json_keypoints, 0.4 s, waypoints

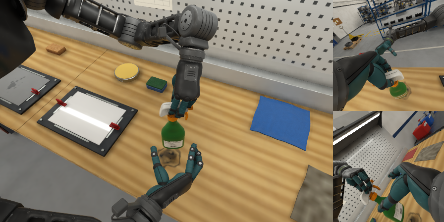R 597 87 252, -49 86 -12, 87 49 0, 91, tips 15 -7 124, 21 97 127, 4 101 126, -13 101 122. L 540 192 283, -22 -13 -97, -51 86 0, 18, tips 14 -30 124, 24 -62 125, 6 -63 125, -10 -43 55. Camera 698 -106 701, -32 52 -79, 87 49 -3
{"right": {"points": [656.0, -16.7, 266.4, 548.9, 59.7, 252.1, 646.0, 114.5, 252.0], "thumb": [14.7, -7.4, 124.2], "index": [20.9, 97.4, 126.7], "middle": [3.8, 100.7, 125.7], "ring": [-12.6, 101.5, 122.1]}, "left": {"points": [566.7, 206.9, 399.2, 530.7, 208.3, 283.2, 550.2, 175.4, 283.0], "thumb": [14.4, -29.5, 124.4], "index": [23.8, -62.4, 125.4], "middle": [5.8, -63.2, 125.3], "ring": [-9.9, -43.5, 55.3]}}

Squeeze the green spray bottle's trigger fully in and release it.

{"right": {"points": [680.2, -58.7, 271.2, 573.0, 17.5, 256.8, 670.2, 72.4, 256.7], "thumb": [14.8, -7.3, 124.2], "index": [21.1, 101.1, 125.5], "middle": [3.8, 100.9, 125.7], "ring": [-12.5, 101.7, 122.1]}, "left": {"points": [558.5, 247.1, 399.2, 528.5, 234.3, 283.1, 544.7, 217.9, 283.0], "thumb": [19.2, -56.5, 113.4], "index": [21.1, -47.7, 119.5], "middle": [5.6, -50.8, 119.1], "ring": [-9.8, -43.0, 55.7]}}
